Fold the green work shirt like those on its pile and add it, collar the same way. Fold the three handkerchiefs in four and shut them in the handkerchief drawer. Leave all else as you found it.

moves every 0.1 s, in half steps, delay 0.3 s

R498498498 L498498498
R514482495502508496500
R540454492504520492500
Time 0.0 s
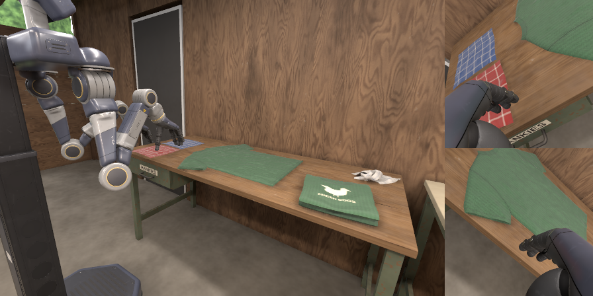C515 R442560475500600500554500584096t515488623i521606624m504606625r487607622l472604602e413571412 L388576548500600500447500415096t515512623i521394624m504394625r487393622l472396602e320573496

R558434490506528490500e617448482
R564428490508532488500e619430472 L500500500
R562428490508532488500e609414462
R558428490508530488500e596404458
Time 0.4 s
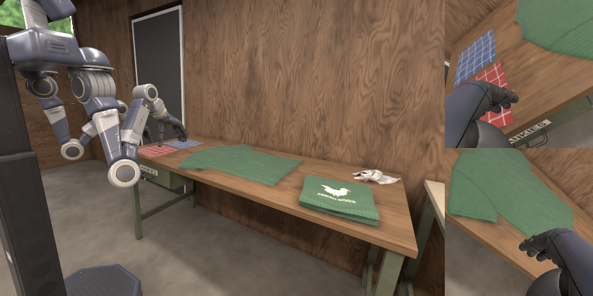C515 R450551474505600502564495577096t515488623i521606624m504606625r487607622l472604602e429565409 L388576548500600500447500415096t515512623i521394624m504394625r487393622l472396602e320573496

R558428488508530488500e580396459
R560428488508532488500e566392458
R560430490508530488500e549388462
R558430490506530488500e539384463
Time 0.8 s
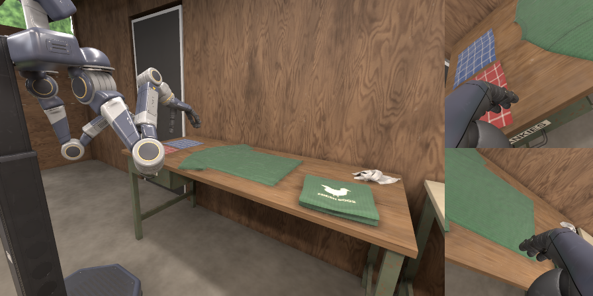C515 R464536472515599506579485559096t515488623i521606624m504606625r487607622l472604602e450544400 L388576548500600500447500415096t515512623i521394624m504394625r487393622l472396602e320573496

R558430490506530488500e529384469
R558430490508532488500e519390477
R560428490508532488500e513404486
R560428490508530488500e506410496
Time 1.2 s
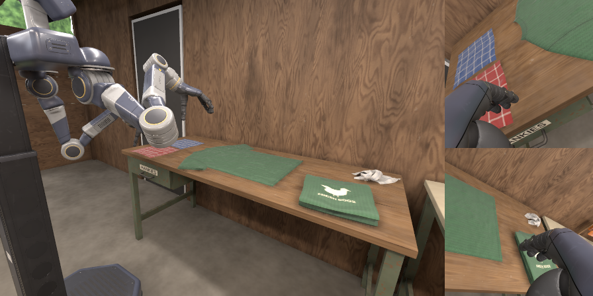C515 R479520470524597507589475538096t515488623i521606624m504606625r487607622l472604602e459519392 L388576548500600500447500415096t515512623i521394624m504394625r487393622l472396602e320573496

R542448494506522490500e504440498
R516478497
hold
hold
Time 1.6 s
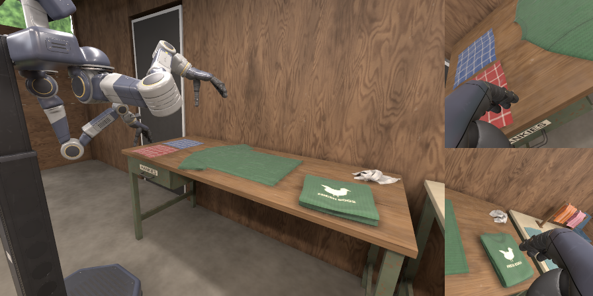C515 R492506468533594506593466517096t515488623i521606624m504606625r487607622l472604602e461500390 L388576548500600500447500415096t515512623i521394624m504394625r487393622l472396602e320573496

hold
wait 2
R492496498
hold
hold
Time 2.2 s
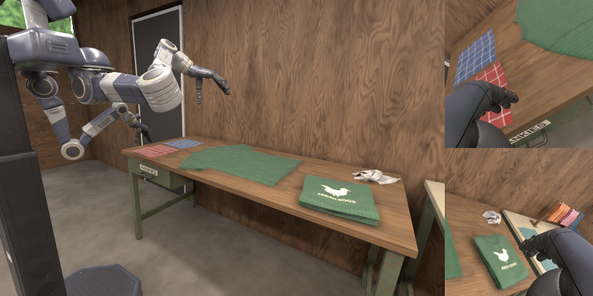C515 R492506468534594506593466516096t515488623i521606624m504606625r487607622l472604602e461500390 L388576548500600500447500415096t515512623i521394624m504394625r487393622l472396602e320573496

hold
hold
B503496499
B509490499
B515483498
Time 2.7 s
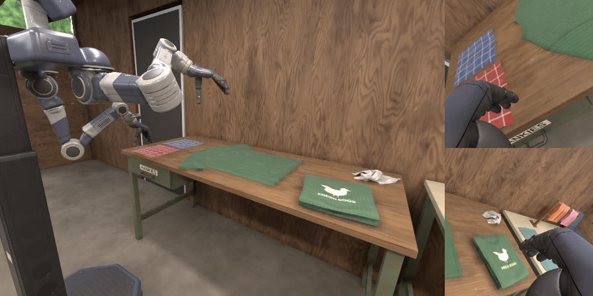C515 R492506468534594506593466516096t515488623i521606624m504606625r487607622l472604602e461500390 L388576548500600500447500415096t515512623i521394624m504394625r487393622l472396602e320573496

B520477497
B526471496
L502500498 B530466495
B534462495
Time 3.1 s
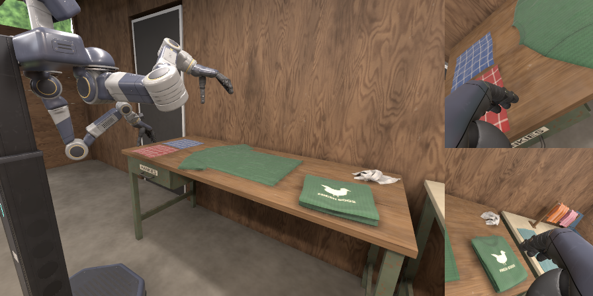C515 R500505468534594506593465515096t515488623i521606624m504606625r487607622l472604602e470500391 L397576549500600500446500416096t515512623i521394624m504394625r487393622l472396602e330573497

B538458495
B541454494
B543451493
B544449493
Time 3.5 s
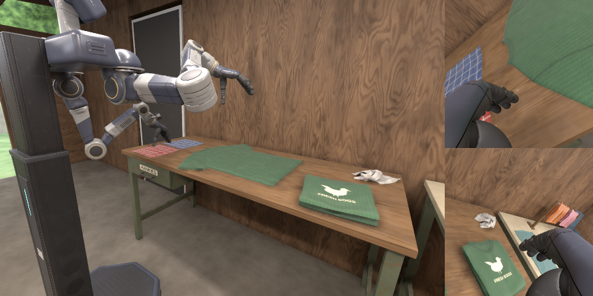C515 R523505469534594505593466514096t515488623i521606624m504606625r487607622l472604602e491500393 L421576552500600500445500416096t515512623i521394624m504394625r487393622l472396602e352573501

B545448493
B545448493
B545449493
B543451493
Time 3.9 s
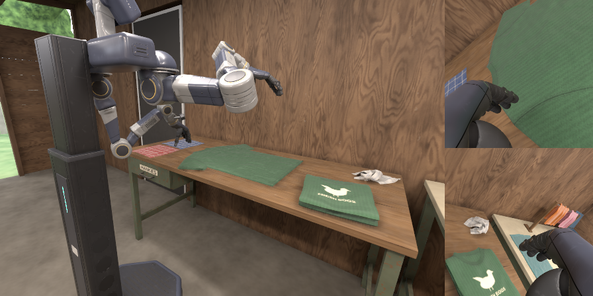C515 R553506470534594505593466512096t515488623i521606624m504606625r487607622l472604602e519500394 L453576555500600500443500418096t515512623i521394624m504394625r487393622l472396602e383573505

B541454494
R494498500 B539457494
B536460495
B531464495
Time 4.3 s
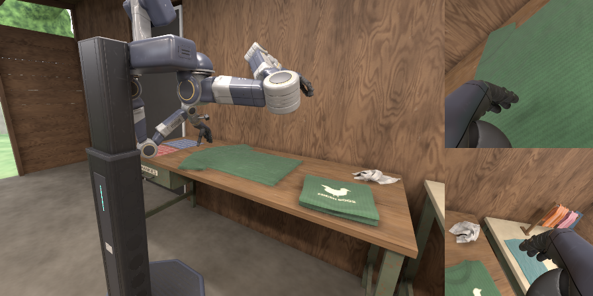C515 R586506470534594504593466510096t515488623i521606624m504606625r487607622l472604602e547500395 L487576557500600500441500419096t515512623i521394624m504394625r487393622l472396602e413573509

B526469496
B522475497
B517482498
B511488498
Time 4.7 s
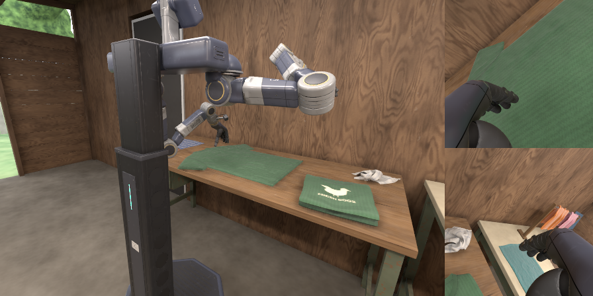C515 R606506470534594503594466509096t515488623i521606624m504606625r487607622l472604602e567500395 L509576558500600500440500420096t515512623i521394624m504394625r487393622l472396602e435573511

B505494499
hold
hold
hold
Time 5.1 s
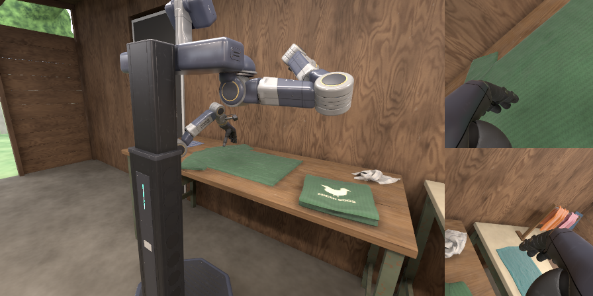C515 R612506470534594503594466508096t515488623i521606624m504606625r487607622l472604602e575500395 L516576559500600500440500420096t515512623i521394624m504394625r487393622l472396602e443573512

hold
hold
hold
hold
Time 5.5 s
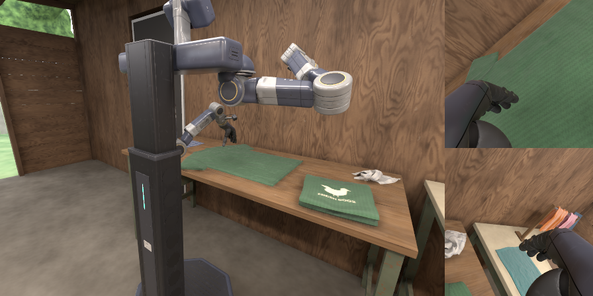C515 R612506470534594503594466508096t515488623i521606624m504606625r487607622l472604602e575500395 L515576558500600500440500420096t515512623i521394624m504394625r487393622l472396602e443573512

hold
R476534509498490504500t500501500r500497500l500498501 L470506493t500499500r500503500l500502501
R457572518496480508500t500509502i500496501m500497500r500494500l500496502 L446512488t500491502i500504501m500503500r500506500l500504502
R449584520496476508500t500502501i500497501r500497500l500499501e484548487 L438514486t500498501i500503501r500503500l500501501
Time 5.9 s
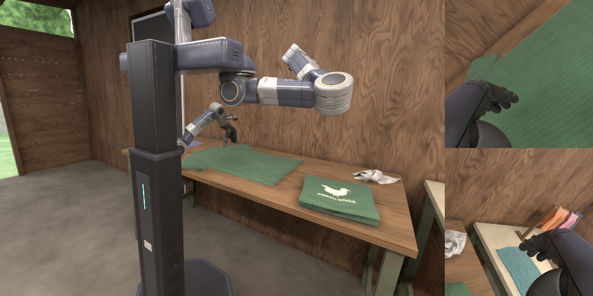C515 R612507470534594503594466509096t515488623i521606624m504606625r487607622l472604602e575500395 L515576558500600500440500420096t515512623i521394624m504394625r487393622l472396602e444573512

R447580520496476508500t500506501i500493501m500495500r500495500l500499501 L438512486t500494501i500507501m500505500r500505500l500501501
R447582522496476510500t500504500i500494500m500495500r500495500 L436514486t500496500i500506500m500505500r500505500
R449584524496476510500t500505500i500495500m500495500l500496502 L436514488t500495500m500505500r500505500l500504502
R451584522494476510500t500504500i500496500m500495500r500495500e480544491 L438514488t500496500i500504500m500505500r500505500
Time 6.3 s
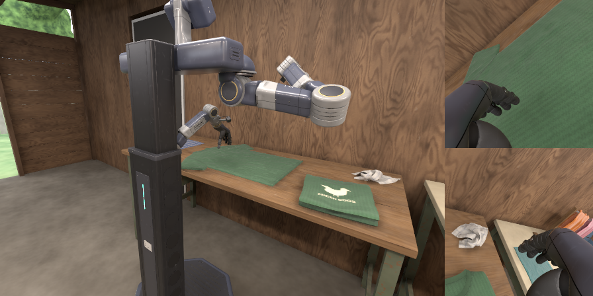C515 R601525475527596505592473527091t515495625i521599626m504602625r488600622l472602604e572511392 L501579555500600500440500420091t515505625i521401626m504398625r488400622l472398604e433575505

R451582522494476510500t500504500i500495500m500495500r500495500l500496502e480536489 L440514486t500496500i500505500m500505500r500505500l500504502
R449582522496476508500t500505500m500495500r500495500l500495502 L438516486t500496500i500505500m500505500r500505500l500505502
R449582522496476508500t500504500i500496500m500495500r500495500l500495502 L438516486t500496500i500504500m500505500r500505500l500505502
R449582522496476510500t500504500i500496500m500495500r500495500 L438514488t500496500i500505500m500505500r500505500
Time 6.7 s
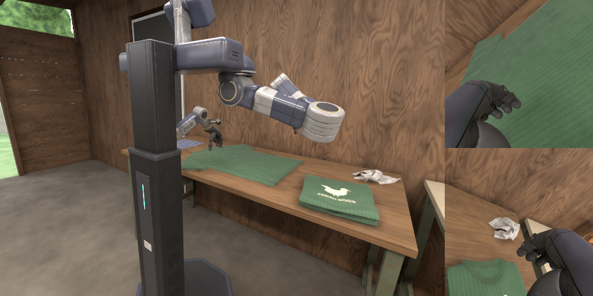C515 R591542480519598505588480543080t515499625i521594626m504596625r488594622l472596607e568521391 L490582553500600500440500420081t515500625i521406625m504404625r488406622l472404607e421574495

R449582522496476510500t500504500i500495500m500495500r500495500l500493501e480528495 L438514486t500496500i500505500m500505500r500505500l500507501
R451582522496476508500t500504500i500496500m500495500r500495500 L438514486t500496500i500505500m500505500r500505500
R451582522496476510500t500504500i500496500m500495500r500495500l500494500 L438514486t500496500i500505500m500505500r500505500l500506500
R451582522496476510500t500504500i500495500m500495500r500495500l500497500 L438514488t500496500i500505500m500505500r500505500l500503500
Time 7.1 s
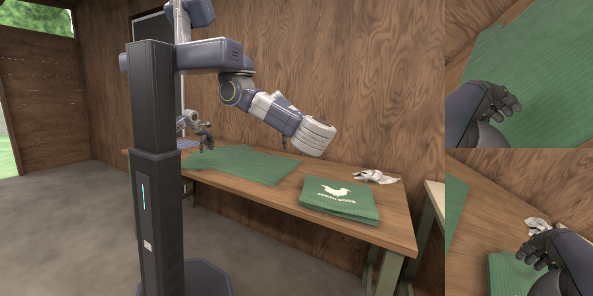C515 R580561485512599504580488559069t515505625i521588625m504590625r488588622l472589609e563530390 L477586550500600500440500420069t515496625i521413625m504410625r488412622l472411609e410570482

R451582522496476508500t500508500i500495500m500495500r500495500l500495500 L438514486t500492500i500505500m500505500r500505500l500505500
R451584522494476508500t500504500i500495500m500495500r500495500l500496500e501516514 L438514486t500496500i500505500m500505500r500505500l500504500
R453578520494478510500t500504500i500495500m500495500r500496500e507512516 L442514488t500496500i500504500m500505500r500504500
R471546513498486506500t500504500m500495500 L464508493t500496500i500503500m500505500
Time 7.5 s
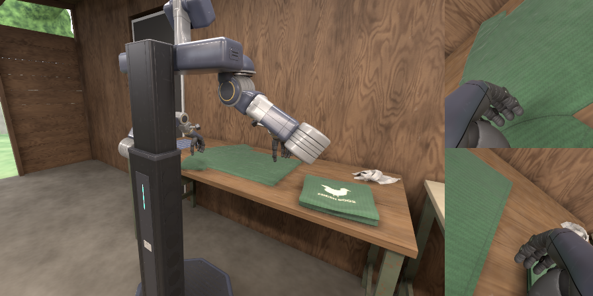C515 R570580490505600502568495573057t515510625i521582625m504584625r488582622l472582609e560536391 L463589547500600500440500420057t515490625i521419625m504417625r488418622l472418609e402562469

R490514504t500505500m500499500 Lt500499500i500501500m500501500
Rt501516498i500492499m500496499 Lt500490499i500506500m500502500
Rt500503500i500497500m500499500 Lt500498500i500501500
Rt500497500i500501500 Lt500493499i500503499m500503499
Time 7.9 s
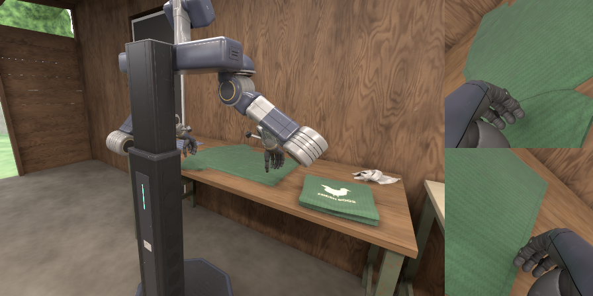C515 R563591493500600500560500580047t515516625i521577625m504578625r488578622l472580609e561538394 L456590545500600500440500420048t515485625i521423625m504422625r488422622l472420609e398555462

Lt500503500i500497500m499500500
R500498498
R502498500i500501500 Lm500499500
R502498500
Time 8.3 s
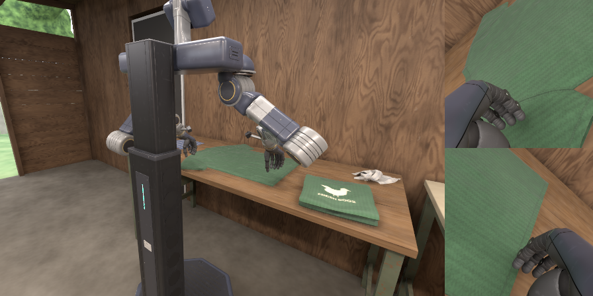C515 R563591493500600500560500580044t515518624i521576625m504577625r488578622l472580609e561538394 L456590545500600500440500420042t515481624i521425625m504424625r488422622l472420609e398555462

hold
hold
hold
R500514500 L494518498
R502532502 L492534496502500498500
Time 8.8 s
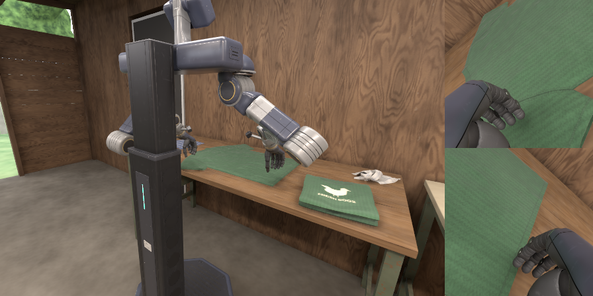C515 R564590493500600500560500580045t515517624i521577625m504577625r488578622l472580609e561537393 L456590545500600500440500420045t515483624i521423625m504423625r488422622l472420609e398555462

R504538504502500498500 L490538494
R504536502 L490536496
R504536502 L490538496
R504536504 L492538496502500498500
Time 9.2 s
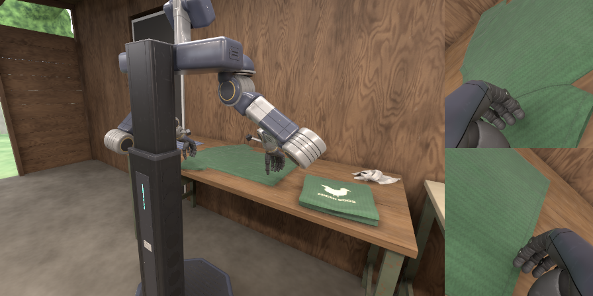C515 R564596493501600501560499580045t515517624i521577625m504577625r488578622l472580609e559539394 L455596545500600501440501420045t515483624i521423625m504423625r488422622l472420609e396552459

R502536502 L494538498
R498534500 L498534500
R498522500 L500520498
L498506500
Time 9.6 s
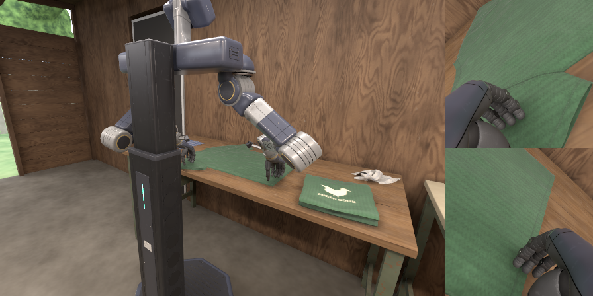C515 R565604494501600501560499580045t515517624i521577625m504577625r488578622l472580609e557542394 L453605544501600502440502420045t515483624i521423625m504423625r488422622l472420609e394550458

R498498500502500500500
hold
hold
R498504500 L498504500
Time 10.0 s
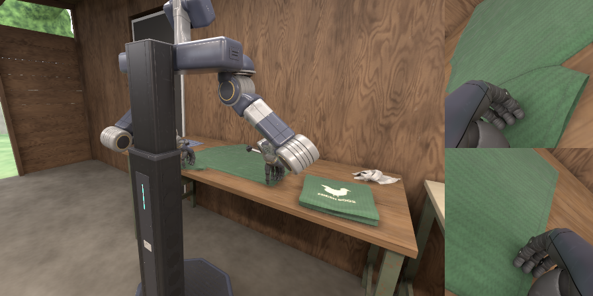C515 R565607494501600501560498580045t515517624i521577625m504577625r488578622l472580609e556543394 L453607544501600502440502420045t515483624i521423625m504423625r488422622l472420609e394550458

R498506500 L498508500
Lt499500501
R500506500
Rt500499500 L498508500
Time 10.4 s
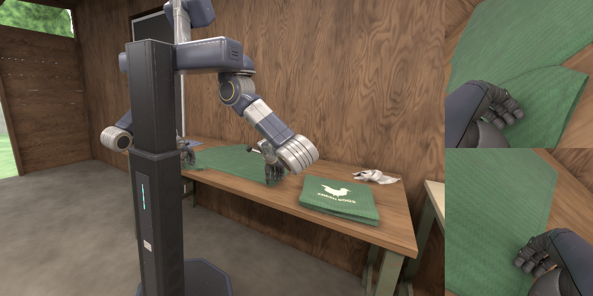C515 R565607494501600502560498580045t515517624i521577625m504577625r488578622l472580609e556544394 L453607544501600502440502420045t515483624i521423625m504423625r488422622l472420609e395550458

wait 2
R500508500 L498512500
R498510498t500499501 L498514500t499501500
hold
R500510500m499500500
L498514500
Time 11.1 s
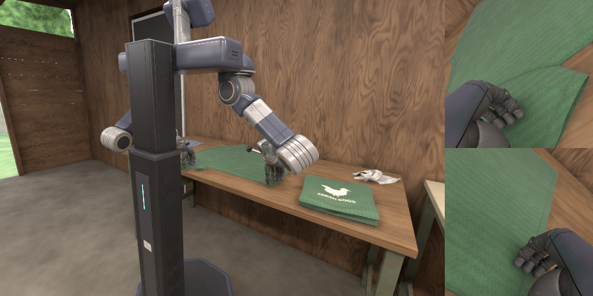C515 R565607494501600502560498580045t515517624i521576625m504577625r488578622l472580609e556544394 L453607544501600502440502420045t515483625i521423625m504423625r488422622l472420609e395551458

Ri501501500
Rt501499500r500496500l500496500 Lt500498500i500502500m500502501r500503500l500503500
R502506500t501508499i500496500m501498500r500494500l500494500 L498510500t501491499i500505500m500502500r500506500l500506500
R502504502t502518496i499490498m501495499 L500506502t501479496i500511498m500505499
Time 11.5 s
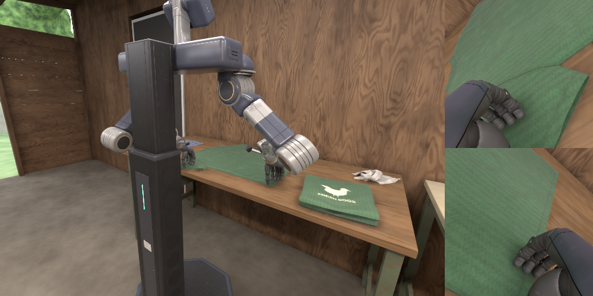C515 R565607494501600502560498580044t515517624i521577625m503577625r488578622l472580609e556544395 L453607544501600501440502420045t515483625i521423625m504423625r488422622l472420609e395551458

R504502504t503532491i499483497m501491498r500497500 L502506506t503465490i500518496m500509498r500504500l500504500
R504502504t504538484i499478494m500488497r500496500l500497500 L504504506t504464486i500520494m500511497r500504500l500504500
R502500504t503525490m500490498r500495500l500495500 L502502502t502480492i500514496m500509498r500506500l500506500
R502498504t501508498i500491498m500493499r500493500l500492500 L500500502t500496500i499507499m500506500r500508500l500507500
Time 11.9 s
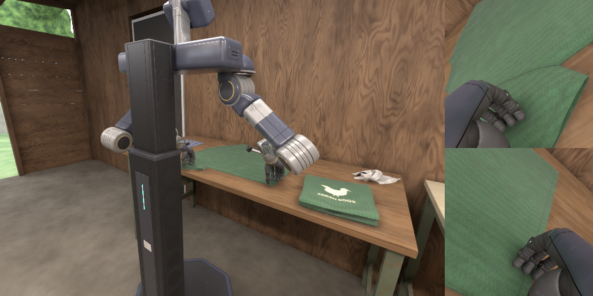C515 R565608494501600502560498580027t516529622i521571624m504573624r488572622l472574609e556544395 L453608544501600501440502420026t516470622i521431624m504427624r488428622l472426609e395551459

R502498502t500501501i500492499m500497501r500494500l500493500 L502500504t500503503i499505500m500502501l501506500
R502500504t499497502i500493499r500494500l501494500 Lt499505503r500505500l501505500
R502500504t499495503i500495499m500499501r500495500l501495500 L502502504t499506503i500503500m500501501r500505500l500505500
R502500504t499494503i500497500r500496500 L502502504t500506502m500500501
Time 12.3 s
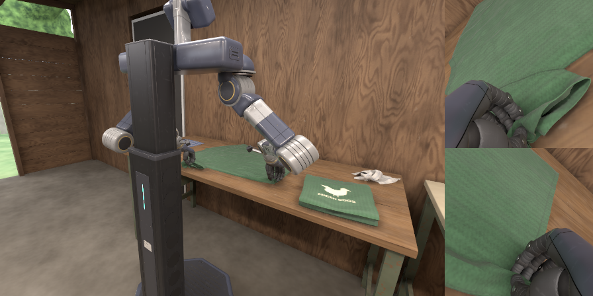C515 R566608495501600502560498580000t517549617i521562624m504562623r488565622l472566609e557544396 L454608545501600502440502420000t517453618i521439624m504438623r488436622l472434609e396552459

R502500504t499495503m500500501l500497500 L502502504t500504502m500500501
R502500504t500498502i500498500m500500501r500498500 L502502504t500501501i500501500m500500501r500502500l500502500
R502500504t501507498i500495499m500497500 L502502504t501493498i500504499m500502500
R502500504t501512496i500493498m500496499r500498500l500498500 L502502504t502485494i500508498m500504499
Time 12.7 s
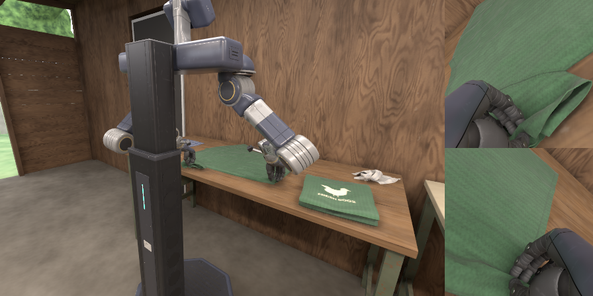C515 R567608496501600502560498580002t516543620i521559624m504561624r488560622l473561609e557544396 L455608546501600502440502420004t516459621i521442624m504439624r488441622l472439609e396553460

R504502504t502516493i500490496m500495498r500498500 L502502504t503478490i500512496m500506498r500501500l500501500
R504502504t502519491i499488495m500494498r500498500l500498500 L502502504t503475487i499515494m500507498r500501500l500502500
R502500504t503524487i499485494m500494498r500498500l500498500 L502502504t504472483i499518492m500507497r500502500
Ri499484494 Lt504473485r500503500l501503500
